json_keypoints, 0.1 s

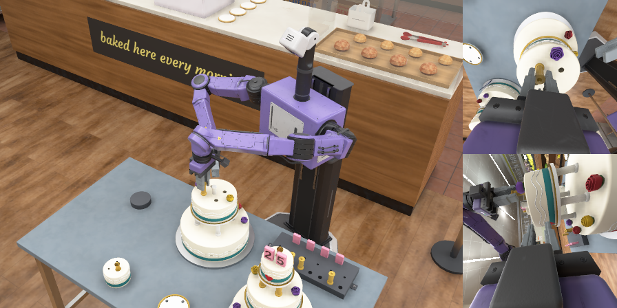R 461 -42 941, 52 85 0, 0 0 -100, 22. L 592 62 1016, 0 0 -100, -94 -33 0, 22. Base. Camera 1330 1168 2202, -48 -62 -62, -79 61 1
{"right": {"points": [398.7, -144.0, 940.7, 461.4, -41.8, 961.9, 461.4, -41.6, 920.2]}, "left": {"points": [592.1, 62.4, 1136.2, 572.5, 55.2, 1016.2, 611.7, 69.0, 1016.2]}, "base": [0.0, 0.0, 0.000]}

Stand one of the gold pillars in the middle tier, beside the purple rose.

{"right": {"points": [398.6, -144.1, 940.7, 461.4, -41.9, 961.9, 461.4, -41.8, 920.3]}, "left": {"points": [591.3, 62.9, 1130.0, 582.1, 59.3, 1010.0, 600.9, 65.9, 1010.0]}}
